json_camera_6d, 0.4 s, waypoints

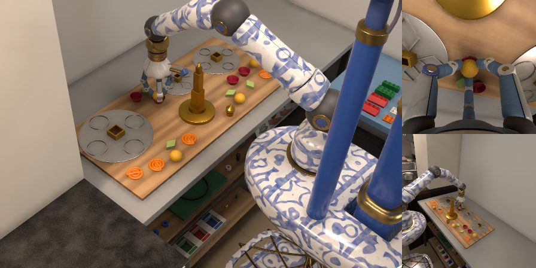R -140 -132 1750, -4 71 70, -78 42 -47, 29, tips 0 -21 146, 20 11 146, -20 11 146. Base. Camera 1188, 4 -71 -71
{"arm": {"position": [-0.140, -0.132, 1.750], "rotation": [0.625, 0.562, -0.541, -0.780, 0.416, -0.468], "gripper": 0.029, "thumb": [0.000, -0.021, 0.146], "index": [0.020, 0.011, 0.146], "middle": [-0.020, 0.011, 0.146]}, "base": [0.000, 0.000, 0.000]}

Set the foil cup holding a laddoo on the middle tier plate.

{"arm": {"position": [-0.140, -0.129, 1.753], "rotation": [0.625, 0.563, -0.541, -0.780, 0.416, -0.468], "gripper": 0.014, "thumb": [0.000, -0.019, 0.145], "index": [0.016, 0.009, 0.144], "middle": [-0.016, 0.009, 0.145]}, "base": [0.000, 0.000, 0.000]}
